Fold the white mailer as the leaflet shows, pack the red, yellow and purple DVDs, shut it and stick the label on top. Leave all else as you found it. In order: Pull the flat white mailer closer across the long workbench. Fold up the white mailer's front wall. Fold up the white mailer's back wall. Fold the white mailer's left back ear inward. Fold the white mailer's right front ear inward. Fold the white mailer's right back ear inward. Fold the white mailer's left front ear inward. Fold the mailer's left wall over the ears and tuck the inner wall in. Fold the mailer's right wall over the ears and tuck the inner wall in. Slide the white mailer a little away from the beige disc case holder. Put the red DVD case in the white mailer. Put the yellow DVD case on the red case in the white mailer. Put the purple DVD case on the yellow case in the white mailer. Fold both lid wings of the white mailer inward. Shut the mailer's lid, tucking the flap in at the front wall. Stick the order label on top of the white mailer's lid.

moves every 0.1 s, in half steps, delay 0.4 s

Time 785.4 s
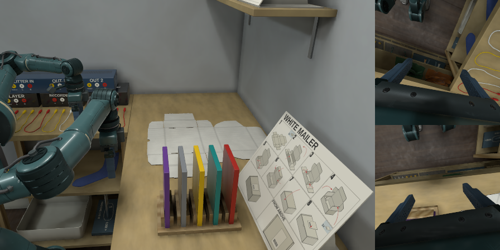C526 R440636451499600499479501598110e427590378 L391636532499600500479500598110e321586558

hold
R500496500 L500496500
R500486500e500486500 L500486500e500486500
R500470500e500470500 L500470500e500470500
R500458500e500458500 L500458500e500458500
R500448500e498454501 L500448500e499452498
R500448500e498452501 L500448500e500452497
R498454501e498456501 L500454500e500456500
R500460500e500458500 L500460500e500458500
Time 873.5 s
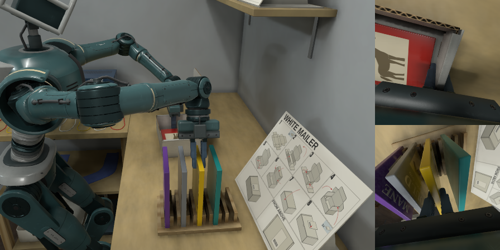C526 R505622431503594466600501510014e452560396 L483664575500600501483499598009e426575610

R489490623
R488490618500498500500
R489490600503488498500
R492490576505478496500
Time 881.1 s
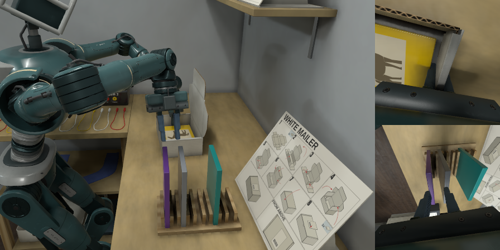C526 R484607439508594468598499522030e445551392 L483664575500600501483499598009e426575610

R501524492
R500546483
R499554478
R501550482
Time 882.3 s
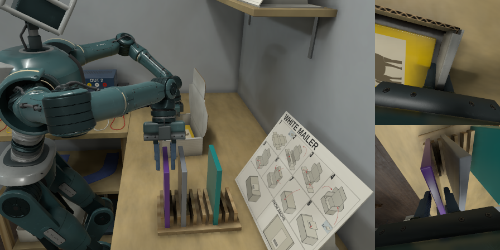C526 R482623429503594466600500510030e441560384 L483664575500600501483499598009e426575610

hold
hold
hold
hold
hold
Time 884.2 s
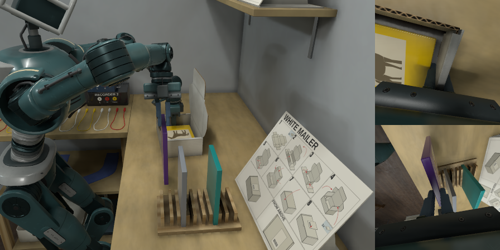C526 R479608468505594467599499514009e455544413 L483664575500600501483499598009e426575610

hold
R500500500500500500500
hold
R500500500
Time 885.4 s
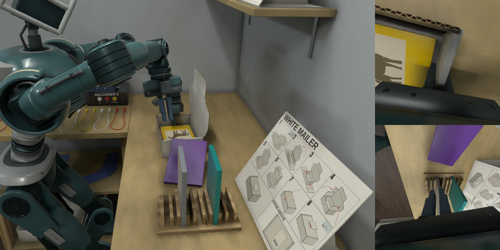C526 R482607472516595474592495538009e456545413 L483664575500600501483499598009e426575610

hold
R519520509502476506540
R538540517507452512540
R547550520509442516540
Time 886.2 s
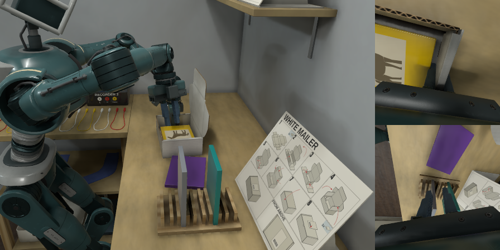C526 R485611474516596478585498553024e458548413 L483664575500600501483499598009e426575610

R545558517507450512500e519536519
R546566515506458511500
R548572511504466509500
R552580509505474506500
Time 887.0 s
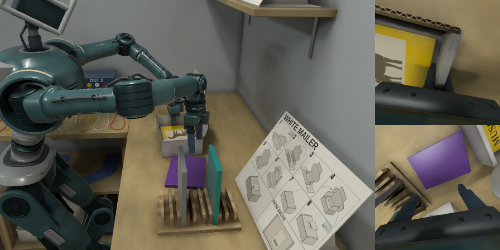C526 R506636481503600497526502597091e466566418 L483664575500600501483499598009e426575610

R520568503500492500500
R508560501
R498552501
R484532502500498500500
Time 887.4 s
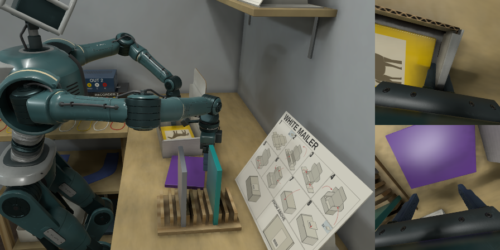C526 R516654482500600500512500599091e470577426 L483664575500600501483499598009e426575610

R470512503500496500500
R452500503500490500500e494486472
R438500504500484500500e493482468 L500500500500500500513
R431500501500484500500e492482466
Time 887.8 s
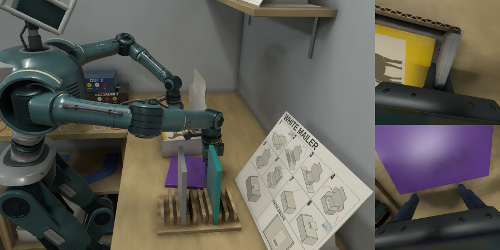C526 R517666483500600499510501600091e470585430 L483664575500600501483499598009e426575610

R430500500500488500500e492486469 L500494500
R432500496e492486469 L500460500
R432502493 L500426500
R435500493 L501406502499500498500
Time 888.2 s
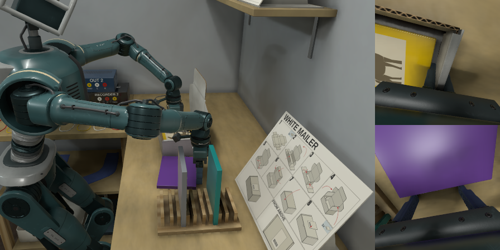C526 R507666483500600500501500600091e470583425 L483664575500600501483499598014e426575610

R441500494 L500406497497500500504
R451500494 L492420483
R465496496 L486438461500502500500e497464492
R485474496 L473464433500506500500e510466480
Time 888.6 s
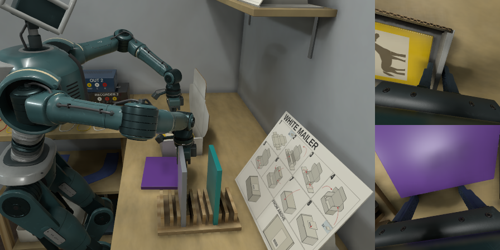C526 R492666482500600500498500600091e468581419 L483654575500600501483499598022e424571611

R498452497500500500460 L464484407500508500500e520476473
R487450490500500500460 L458494397501508502500
R463464480500500500460 L459496394501508502500
R442478468501500502460 L459496394498508501500
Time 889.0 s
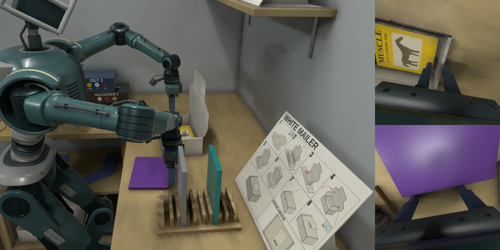C526 R483666481500600500498500600091e467580415 L481639570501600500483500599026e421564612

R431486461500500500460e475484453 L456498393498508501500e538486447
R435492453498500501465 L457496395498508501500e539486441
R446494448 L458498397500510500500e538486434
R465500436 L467508408500508500500e537496435
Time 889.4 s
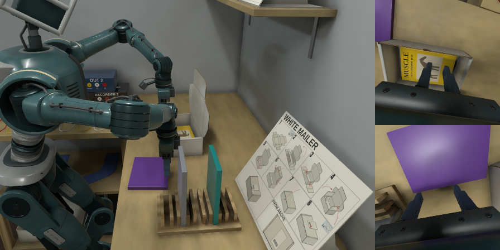C526 R479657478500600500498500600066e464575410 L473637548500600501489499599026e426560605

R479504428500500500500 L473520423500506500500e533506443
R490508423 L489544451e527522460
R494508425 L501566474e523534473
R499504451 L509576488498500501500e520542480
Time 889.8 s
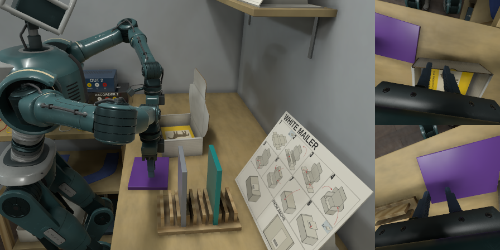C526 R466655468500600500498500600030e458573400 L464637527500600501496499600026e435557593

L508572491e517540482
L505546496
hold
R500500500 L500500500
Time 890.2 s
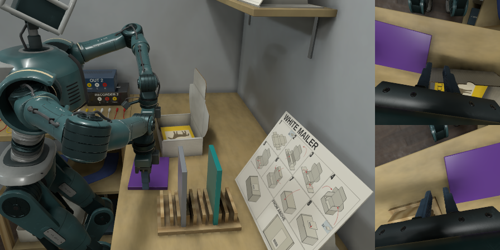C526 R464656453500600500498500600026e447575386 L463647517500600501497499600026e441561583

hold
R500504500 L503504500
R499522508 L505522504
R498542517500502500500 L506542505500502500500
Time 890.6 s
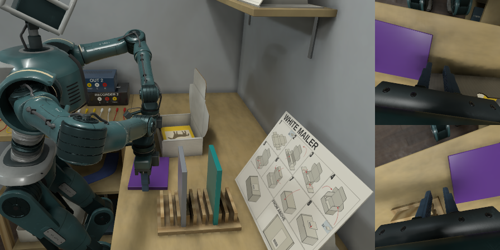C526 R464656452500600500498500600026e445575384 L463655517500600500498500600026e443567581

R501550514 L505550504
R502546509 L503546500
R499528506 L501528494
R499510508 L501510492
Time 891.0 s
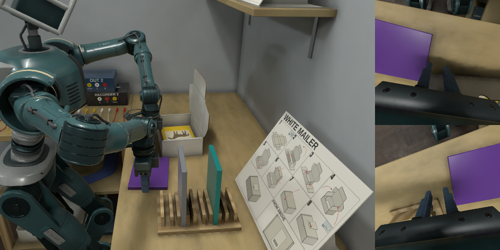C526 R464659453500600500498500600026e446576385 L464658517500600500498500600026e443568581

R502500509 L500500490
R502500509 L500500493
R499500506 L499500496
hold
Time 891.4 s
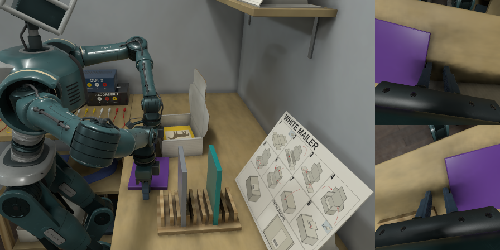C526 R464667455500600500499500600026e450579388 L465666517500600500498500600026e445573579

hold
R499500508 L500500493
R498498511 L500496487
R498486511 L500486487
R500472510 L499472488
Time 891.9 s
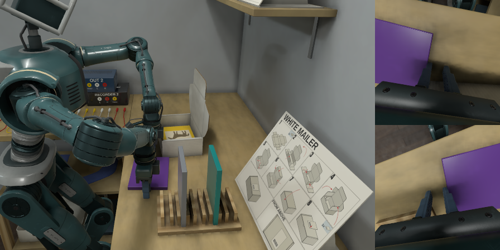C526 R464667456500600500499500600025e451579390 L465666516500600500498500600025e445574578

R500462510 L499462488e497474500
R500462510 L499462488
R500476510 L499476488
R500490510 L499490488
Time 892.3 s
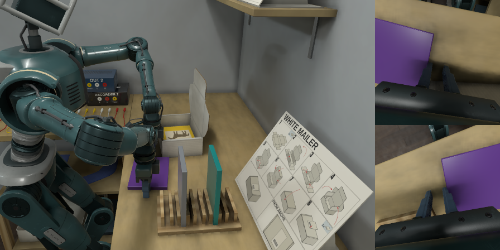C526 R464666456500600498499502600025e451579390 L465665516500600502498498600024e445573578

hold
hold
R500472510 L499472488
R500448510 L499450488
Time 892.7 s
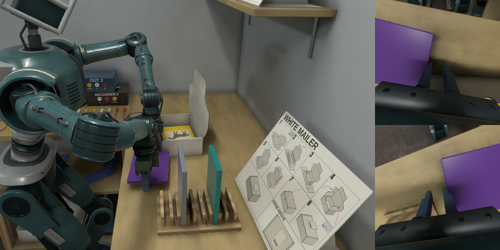C526 R464660456500600498499502600025e450576389 L465659516500600502498498600024e445569578

R500436510 L500436490
R500438510e490472497 L500438490
R503440518 L502440496
R507446530503498500500 L506444508e484470519
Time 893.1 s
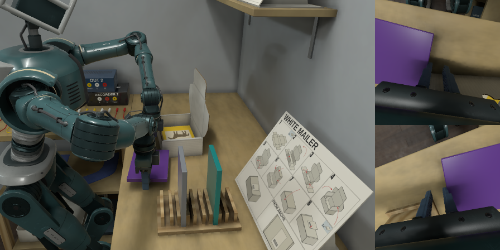C526 R464657456500600498499502600024e450576389 L465656516500600502498498600024e444568579

R519460549504496499500 L513460528494498499500e479474533
R526476565504494499500 L518478544494496499500e478490541
R532490576504494499500 L520490555496494501500
R532494581503494500500 L523494558497494500500
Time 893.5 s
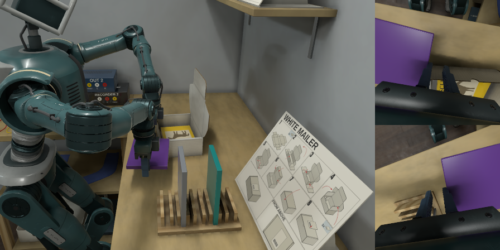C526 R464645457500600498499502600024e448571387 L465644517500600502498498600024e442562581

R535496581506494501500 L523496558
R532496581506492501500 L523496558496496498500
R532496581 L523498558494494499500
R531496582504494499500 L524498559e476504535
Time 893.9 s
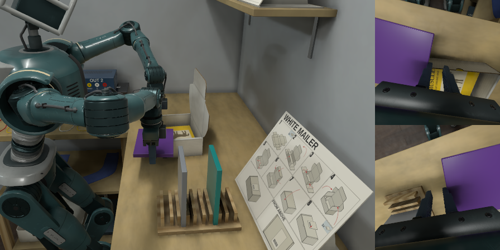C526 R469641467500600498496502600024e455567397 L468640526500600501495499600024e437559589

R532496581504494499500 L524498557497496500500
R531498579504492499500 L523498555497494500500
R530498577e519500566 L523498555
R530498577506494498500e516500568 L523500555496496498500
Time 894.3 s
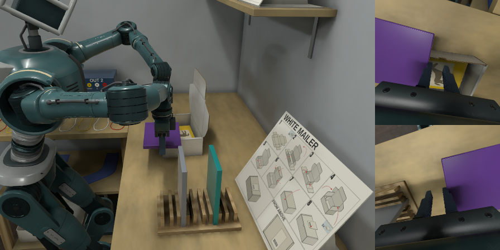C526 R476641481499600498492502600024e463566411 L473640540500600501491499600024e432561599

R530500577506494498500 L522500553496496498500
R527502577506494501500 L522502553497494500500
R528502574506494501500 L523502551
R526502568504494499500 L521504545497496500500
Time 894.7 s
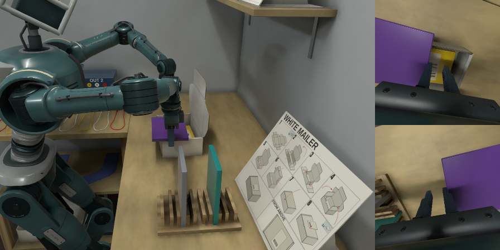C526 R484641497500600497488503599025e468567425 L478640556500600501488499599024e427562605

R520504560504494499500 L516506535
R514506549 L513506528496498498500
R507506532 L508504511
R500500520
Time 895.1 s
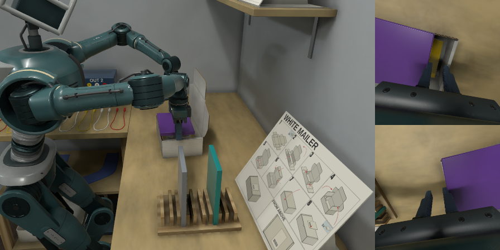C526 R489642508500600498485502599025e471569439 L481641567500600502484498599024e424564610

L502498489497500500500
hold
R497500512 L502500489
R501512512 L506512488e508502494
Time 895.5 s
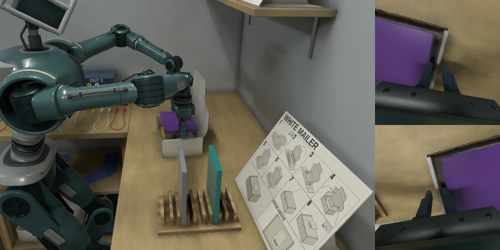C526 R493643516500600498483502599025e471571447 L484642575500600501482499598024e422566612

R504526512 L509526488e511506492
R501538512 L507538490
R498544511 L504544489
R498546511 L502546489
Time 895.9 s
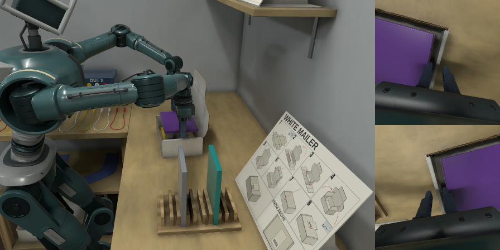C526 R493644516500600498483502599025e471572448 L484643575500600502482498598024e422566612

R497544510 L502544489
R496536511 L502536489
R496524511 L502526489
R498512511 L502512489
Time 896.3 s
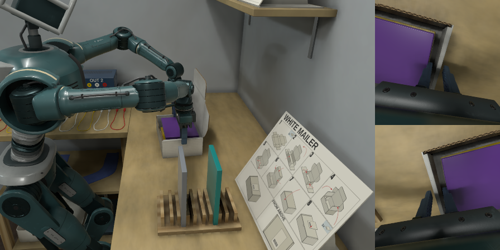C526 R494652517500600498483502599025e471575449 L485651575500600502482498598024e424569611

hold
hold
R496498511
R496498511503498500495 L500500490497500500494
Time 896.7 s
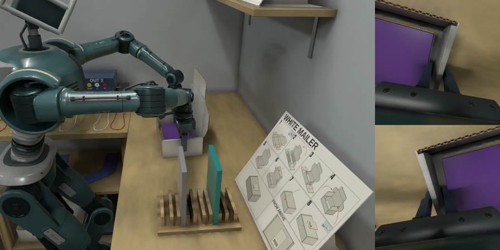C526 R494659516500600498483502599025e471580450 L485658575500600502482498598024e425573610

R496498505 L499500496
R501496494 L499496506497500500500
R501478492503500500500 L499478506
R501458494 L498454504e489474506
R499432498 L498426501500502500500e486462505
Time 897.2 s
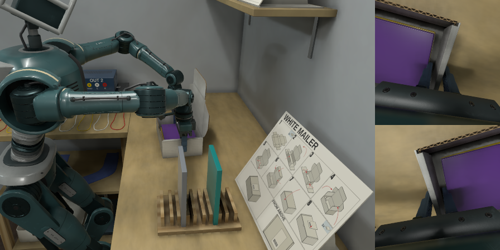C526 R494659517500600498483502599024e471580450 L485658575500600501482499598024e426573610

R496416498500504500521 L497410502500506500521e480456507
R495414494500516500500 L492410506500522500500
R493422488500530500500 L488422511500538500500
R495432484500542500500e493454480 L486432518500550500500
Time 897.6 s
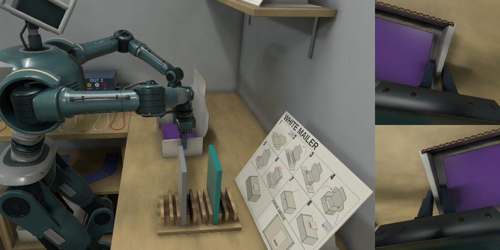C526 R494656516500600500482500598020e471578448 L485655575500600500482500598019e424571611

R494440482500552500500e492456479 L487438520500558500500
R495444479501556502500e492462479 L487440520502560499500
R496444478501556502500 L490440520502562499500
R502446479500556500500 L495444521501562502500
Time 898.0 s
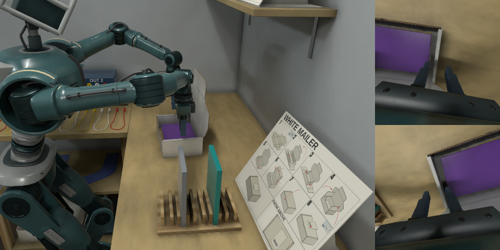C526 R493638515500600500493500600040e471569444 L483636577500600500497500600039e419563613

R505448484500556500500 L505446521501560502500
R512452483501558502500 L514452522502560499500e501486494
R521454485501558502500 L522454523502562499500e506486491
R528458487498556501500 L529456523502562499500e513490488
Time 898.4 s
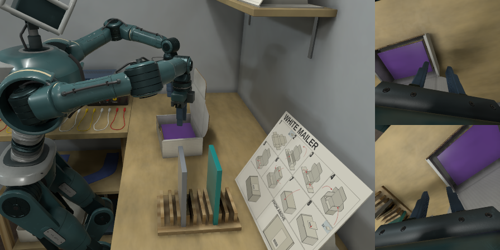C526 R492627511500600500526500596041e469561440 L481624580501600500533500595040e414560616

R532460489498556501500 L535460524500560500500e520494483
R536462491500556500500 L541470522500558500500e528496477
R540464493503554500500 L551478515500554500500e538496467
R544474499507548502500 L566494506501542502500
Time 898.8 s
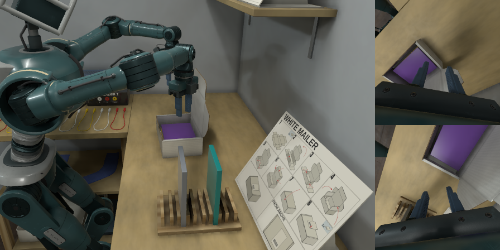C526 R495615507500600500567500574041e467555437 L483612585500600500574500567040e414557616

R551486505512540506500 L574512500501530502500
R558500514520530507500 L552516496501518502500
R559508519526522508500
R536508515
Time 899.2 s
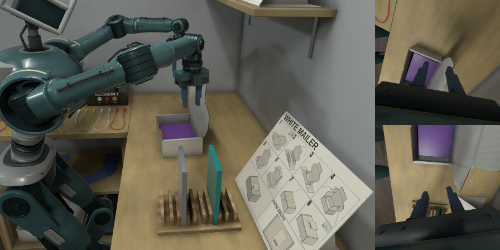C526 R502607505500600500591500542041e466552439 L491605589500600499595501532040e419556611

R513502508507504502500
L500500500
hold
R500504500 L502504499
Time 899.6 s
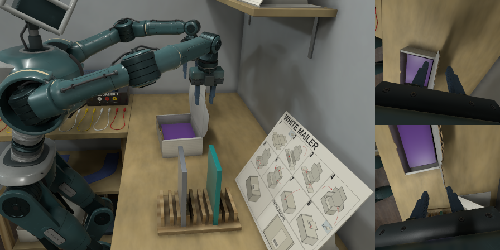C526 R513606508496599514598502519041e467556443 L502607589498600500598502518040e429559602

R501528504 L500528500
R500554510 L500554500
R501568514 L501570502
R501564514500500500460 L501566502500500500460
